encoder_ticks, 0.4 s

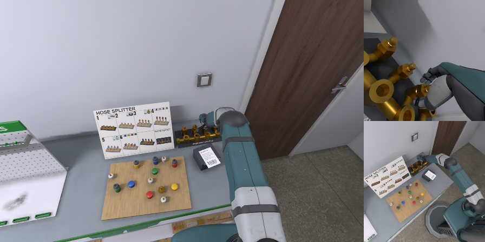R joints 0 75 64 -3 -17, 791 9 67, 13 -18 -97, 97 25 9, 41, tips 15 19 125, 24 75 125, 6 76 126. Torso joints 835. Base. Camera 20 172 928, 69 -1 -73, -2 -100 0
2044,2907,2775,2016,1850,41,15,19,125,24,75,125,6,76,126,835,0,0,2048

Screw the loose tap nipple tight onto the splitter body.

2041,2908,2767,2031,1898,40,15,19,125,24,74,126,7,75,126,835,0,0,2048
